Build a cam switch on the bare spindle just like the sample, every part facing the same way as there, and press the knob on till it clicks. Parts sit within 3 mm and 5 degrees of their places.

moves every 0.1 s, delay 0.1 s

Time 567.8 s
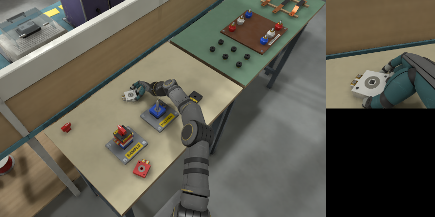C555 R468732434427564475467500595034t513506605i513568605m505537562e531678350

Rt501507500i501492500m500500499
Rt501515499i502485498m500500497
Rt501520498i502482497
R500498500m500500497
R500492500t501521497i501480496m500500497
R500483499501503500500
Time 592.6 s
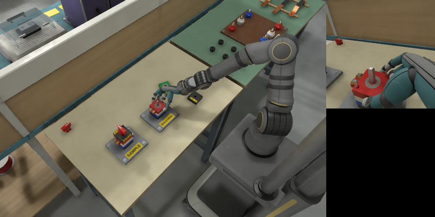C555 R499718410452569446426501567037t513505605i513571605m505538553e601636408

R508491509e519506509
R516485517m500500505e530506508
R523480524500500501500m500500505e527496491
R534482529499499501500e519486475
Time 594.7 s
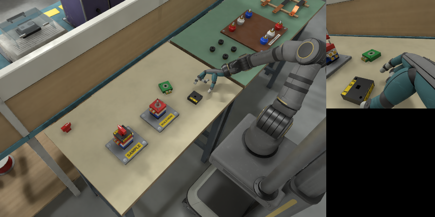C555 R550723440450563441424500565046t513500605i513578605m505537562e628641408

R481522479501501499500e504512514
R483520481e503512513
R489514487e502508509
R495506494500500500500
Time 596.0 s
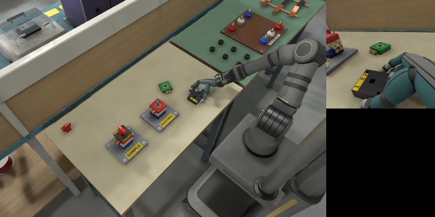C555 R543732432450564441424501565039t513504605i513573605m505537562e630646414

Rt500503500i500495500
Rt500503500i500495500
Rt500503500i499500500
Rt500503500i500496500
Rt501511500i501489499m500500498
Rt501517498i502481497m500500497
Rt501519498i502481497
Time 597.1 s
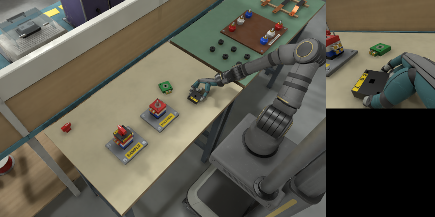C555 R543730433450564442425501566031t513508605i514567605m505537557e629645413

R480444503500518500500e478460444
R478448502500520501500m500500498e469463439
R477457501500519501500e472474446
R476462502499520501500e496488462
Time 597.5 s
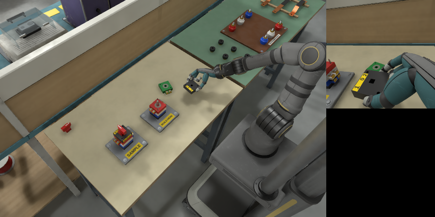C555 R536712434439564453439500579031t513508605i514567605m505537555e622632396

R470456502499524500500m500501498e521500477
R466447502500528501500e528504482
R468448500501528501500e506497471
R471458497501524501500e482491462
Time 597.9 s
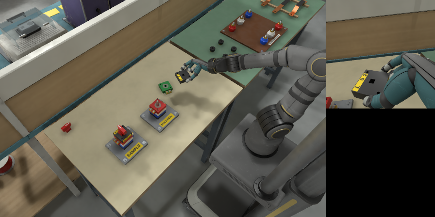C555 R525696435428564473465501594032t512508605i514567605m505538553e624630384

R474469495500520500500e470490459
R472473494500518500500e468493465
R467476490500520500500e470496476
R462476487500523501500
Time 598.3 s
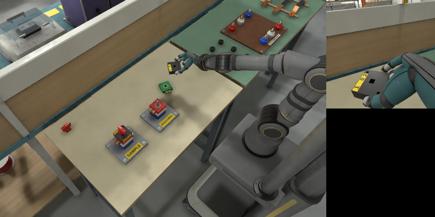C555 R516685435424565493490500600032t512508605i514567605m505538553e617627372

R456479480500526501500
R450487469500530501500
R454505457500532500500
R469526448501534501500t503520498i501480496
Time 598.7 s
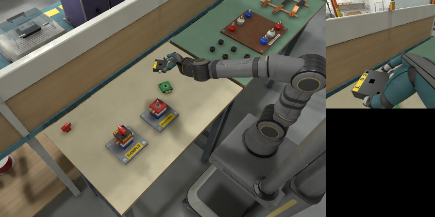C555 R498679426427565521528501596032t512508604i514567605m505538553e600627374

R490543448501532501500
R508552452501529501500
R515552463501524500500
R514544477501518499500
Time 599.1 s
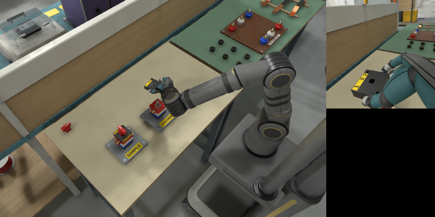C555 R497695409438563546560500580032t514508605i513567605m505538553e581631377

R508532489500512499500
R504517497
hold
hold
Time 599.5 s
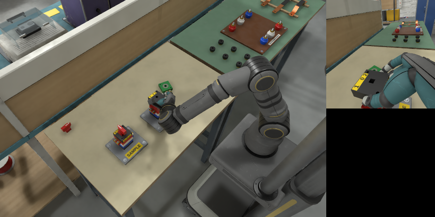C555 R499703406443564553568500573032t514508605i513567605m505538553e574635378

Rt501520497
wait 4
R501499502
Rt500520497
hold
hold
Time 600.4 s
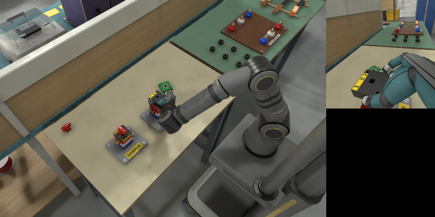C555 R500704407444564552568500573032t514508605i513567605m505538553e574634378

hold
R501502501
R501504501500499501500
R502506501
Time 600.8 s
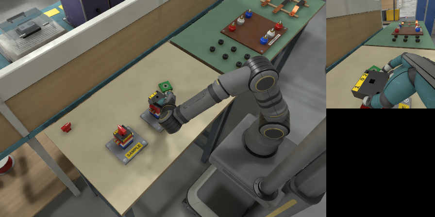C555 R500704407444564552568500573032t513508605i513567605m505538553e574634378

R501506501
R501507501500499500500
R500507501
R501507501
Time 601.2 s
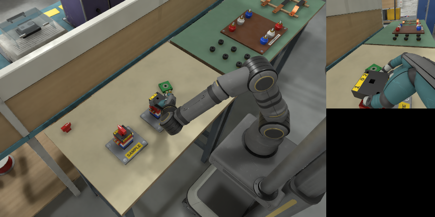C555 R500706407442563552567500574032t513508605i513567605m505538553e573635378

R501506501
R501506501
R500506501
R500506501
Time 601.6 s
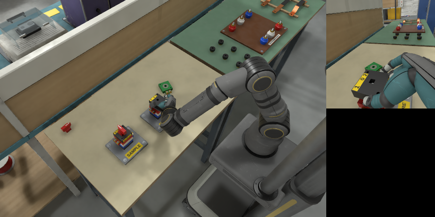C555 R500709407442563552567500575032t513508605i513567605m505538553e572636378

R500507501
R501507501
R501506501
R501506501
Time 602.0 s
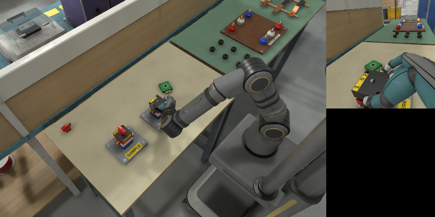C555 R500711407442563552567500575032t513508605i513567605m505538553e571636378

R500506501
R500506501
hold
hold
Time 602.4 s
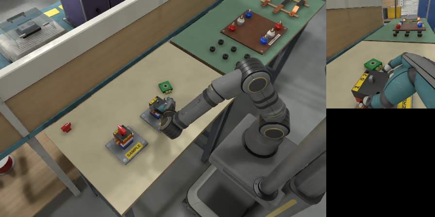C555 R500714407442563552567500575032t513508605i513567605m505538553e569637379

R501500501
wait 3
Rt500514499i501485498
R500499501t500504500i500496500
Rt500499500i500501500
Rt500499500i500501500
Rt500498500i500502500
R501498500t500498500i500502500
R505494497t500494500i500507500m500499502
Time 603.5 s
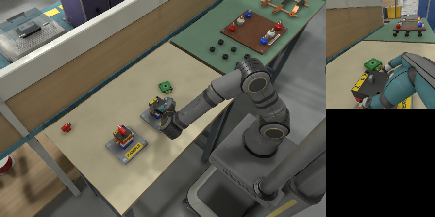C555 R500714407442563552567500575036t513506605i513570606m505538553e570637379

R511488492t500494500i500509500m500499505
R518479486m500498506
R521469483m500499506
R516461488m500500505
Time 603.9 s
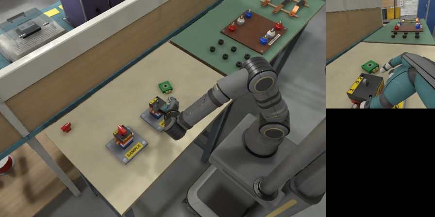C555 R504709403442563551567500575045t513500605i513578606m505536558e573635377

R508458495t500501500
R501464501t500501500
R499475501
R499487501
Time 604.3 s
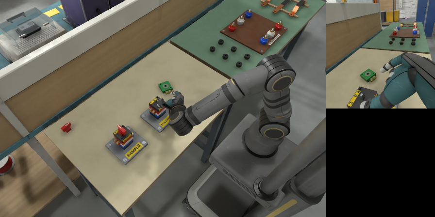C555 R507696401442563551567500575045t513500605i513579606m505537562e583630375

R500494501
hold
hold
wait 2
B500507500
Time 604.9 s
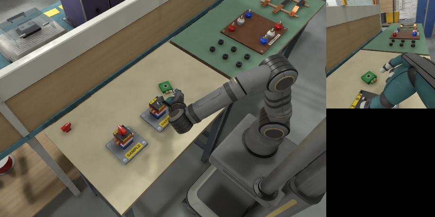C555 R507693401442563552567500575045t513500605i513579606m505537562e584630375

B500521500
B500537500
B500550500
B500558500
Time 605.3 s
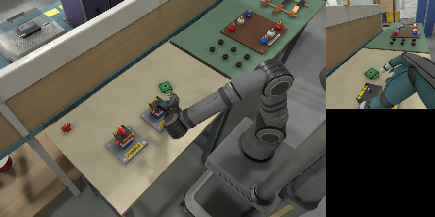C555 R498693392442563551567500575045t513500605i513579606m505537562e576630366

B499564500
B499565500
B500561500
B500553500
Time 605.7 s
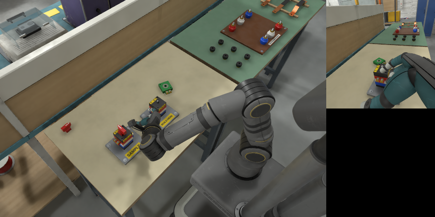C555 R483693375442563552567500575045t513500605i513579606m505537562e563630352

B500541499
B500527499
B500512500
hold
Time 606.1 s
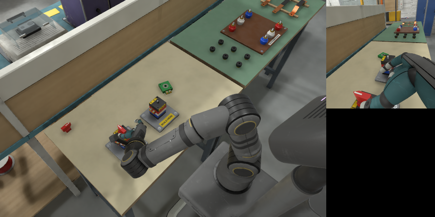C555 R472693365442563552567500574045t513500605i513579606m505537562e551630338

hold
hold
hold
hold
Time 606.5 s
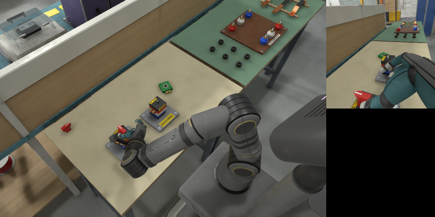C555 R473693365442563552567500574045t513500605i513579606m505537562e550630339

hold
R493499506500497500500
R483498511500492500500
R467497521500484501500
R455497529501475502500
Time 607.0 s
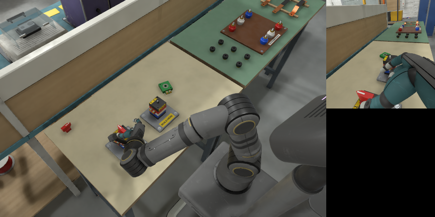C555 R470693366441563550564500577045t513500605i513579606m505537562e550630339

R448497535501469502500
R447498535501465502500
R449499534501464502500
R450501533500464503500
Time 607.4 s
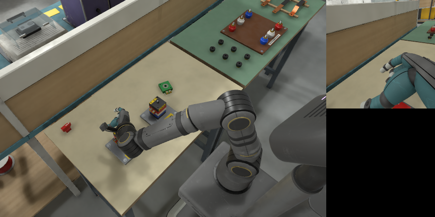C555 R451692377425562525531500595045t513500605i513579606m505537562e549631344

R452505532500464503500
R453507531500463503500
R454513530500463503500
R456520529499463502500
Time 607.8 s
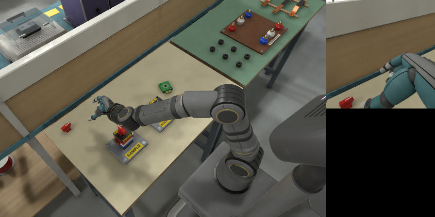C555 R435694386420560496494500600045t513500605i513579606m505537562e545633350

R458531527499463501500
R460537526498464502500
R462543525498465503500
R466547522498468504500
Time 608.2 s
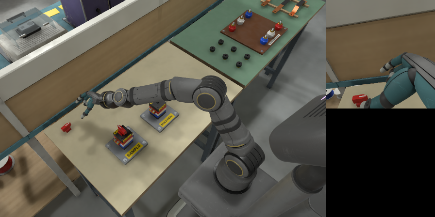C555 R420704393430559461452501588045t513500605i513579606m505537562e537647370

R473545511498474503500
R481537500499482502500
R490521495499490502500
R496509496
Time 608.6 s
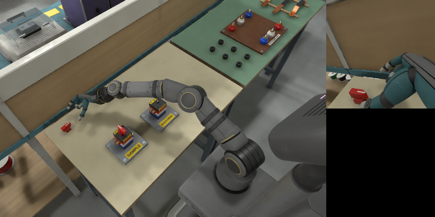C555 R410719397445556438426501567045t513500605i513579606m505537562e528674383

hold
hold
hold
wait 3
R500499499
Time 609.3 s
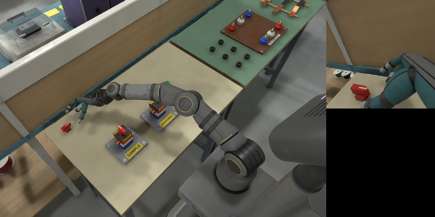C555 R409721396447555436423500564045t513500605i513579606m505537562e527678383

hold
hold
hold
hold
R497504496t500504500i500495500
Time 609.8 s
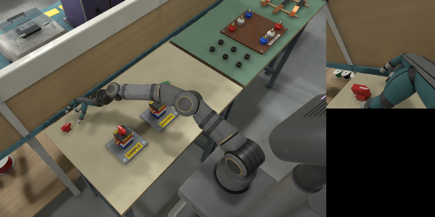C555 R409721396447556436423500564045t513500605i513579606m505537562e526678383

R492509491t500510500i500490500
R485517482501499499500t500511500i500489500
R481521478t500510500i500489500
R483518480t500508500i500489500
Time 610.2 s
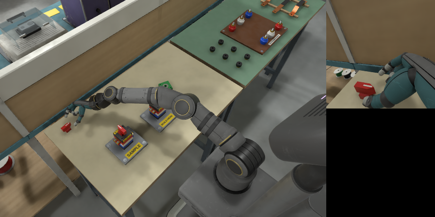C555 R406725392447556436423500564031t513509605i513569606m505537562e524681381

R489512487t500508500i500495500
R495505494t500498500i500498500
Rt501504499i501492498
Rt500502500i500498500
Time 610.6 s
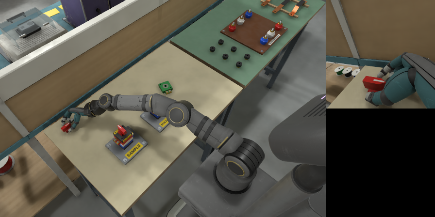C555 R402729387448557436423500564021t513515605i513560605m505537562e519686377

Rt500504499i500497499
Rt501510498i501492498m500500499
Rt500504500i500498500m500500501
Rt499503501i499499501m500500501
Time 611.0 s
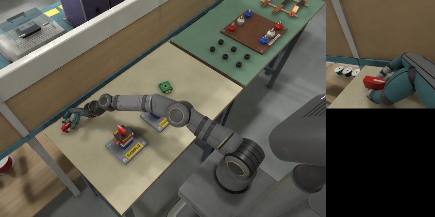C555 R402729387448557436423500564011t513522603i514553604m505537561e519686376

Rt499501501i499500501
Rt500504500i500497500
Rt500505500i500496500
Rt500505500i500496500
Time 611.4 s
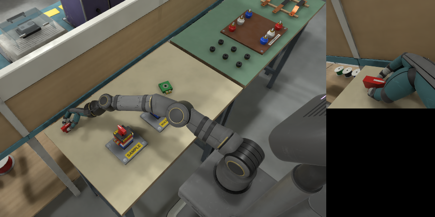C555 R402729387448557436423500564008t513525604i513553605m506537563e519686376

Rt500504500i501496500
Ri501496500
Rt500504499i500496499m500500499
Rt501509497i501491497m500500497
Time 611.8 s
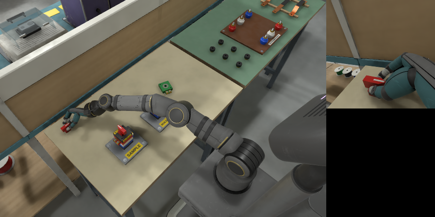C555 R402729387448557436423500564004t513527605i513550606m505537563e519686376

R501498500t501514495i502487495
R501491500m500500497
R502481500t501514496i503486495m500500497
R509462499500498500500
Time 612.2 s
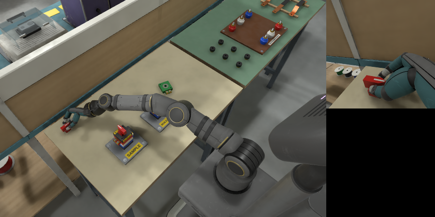C555 R402727387448557436423500564003t513528604i514550606m506537559e520684377

R519446497500496500500t501514495m500500497
R532437495500494500500
R542438493500493500500
R551445491500492500500m500500498
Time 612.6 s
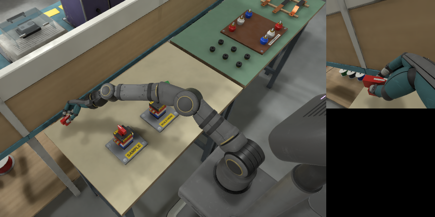C555 R409710386450556434420500560002t513529604i515551606m506537556e526672379

R558451489499491500500
R564461487499490500500
R568470486499490499500m500501498
R571480485500490499500
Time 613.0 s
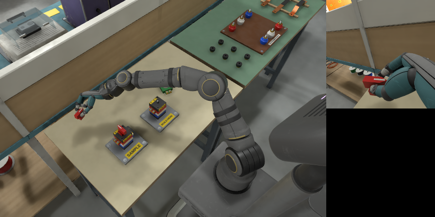C555 R429694381457556430415500552001t512530604i515550606m506537554e544654383

R573487485500489500500
R574494485500489500500e558479491
R575500485499489500500e556483488
R574508485499489499500
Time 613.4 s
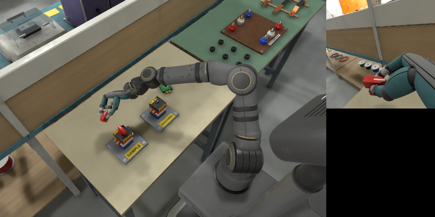C555 R454690376465557426410500543002t512530604i515550606m506538553e565644381

R573515485499489500500
R570523486499489500500
R566531487499489500500
R560541488499490500500
